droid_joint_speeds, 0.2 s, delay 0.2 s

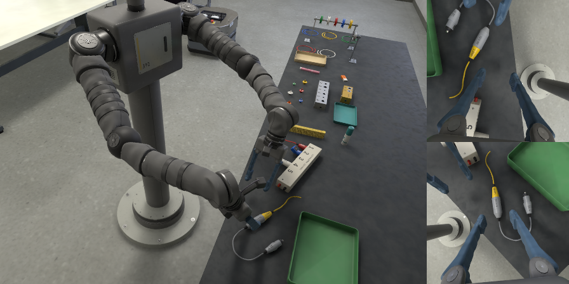R joints 63 22 -40 47 -140 101 87, 727 -199 84, 14 47 -87, 96 -29 0, 58. L joints 73 3 -70 47 -127 92 -76, 669 -52 80, 1 -36 -93, -100 -5 0, 60. Camera 954 -698 872, -45 59 -67, 77 64 5

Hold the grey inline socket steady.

[0.00, 0.00, 0.00, 0.00, 0.00, 0.00, 0.00, 0.53, 0.01, -0.01, 0.00, -0.03, 0.01, 0.00, -0.01, 0.54]
